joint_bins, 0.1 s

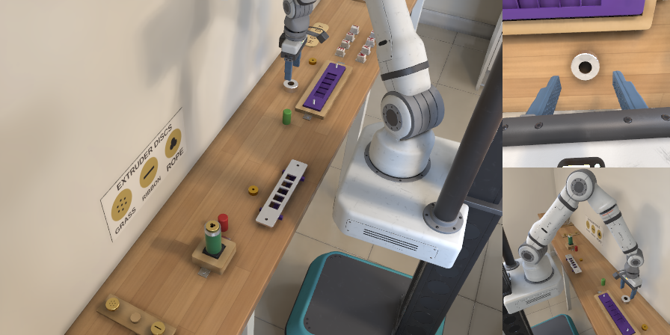R joints 38 35 112 1 33 -39, 445 -305 76, 0 1 -100, 0 100 1, 68. Torso joints 573. Base. Camera 47 1035 1102, 25 -64 -73, -92 -38 2

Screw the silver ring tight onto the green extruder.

128 128 128 128 128 128 156 128 128 128 128
